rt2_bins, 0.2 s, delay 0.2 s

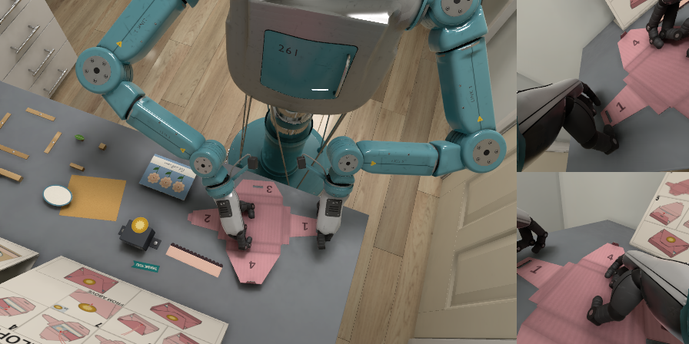R 474 -45 819, -5 50 -86, 99 12 1, 28, tips 16 18 106, 16 77 107, 6 44 74. L 439 115 826, 0 0 -100, -99 -13 0, 29, tips 16 -17 107, 16 -77 107, 7 -44 74. Base. Camera 718 -29 1733, -40 -3 -92, -19 98 5

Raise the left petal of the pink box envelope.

0 128 128 128 128 128 128 178 128 128 128 128 128 128 128 128 128 128 128 123 128 128 128 179 128 128 128 128 128 128 128 128 128 128 128 128
